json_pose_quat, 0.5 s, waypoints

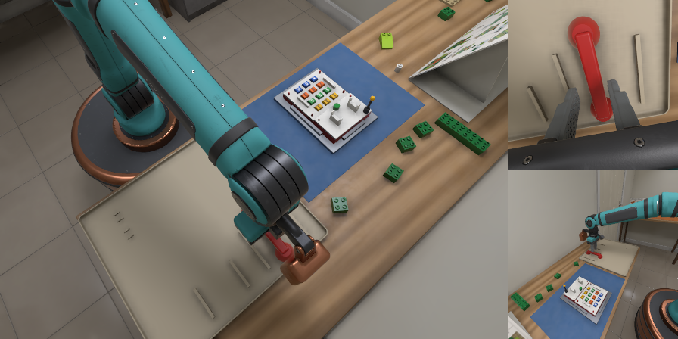R 766 -153 65, 0 0 -100, 26 97 0, 34. Camera 846 -274 646, -27 33 -91, 81 59 -3
{"arm": {"position": [0.766, -0.153, 0.065], "rotation": [0.001, -0.129, -0.992, 0.001], "gripper": 0.034}}

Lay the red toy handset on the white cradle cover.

{"arm": {"position": [0.766, -0.150, 0.029], "rotation": [0.001, -0.128, -0.992, 0.001]}}
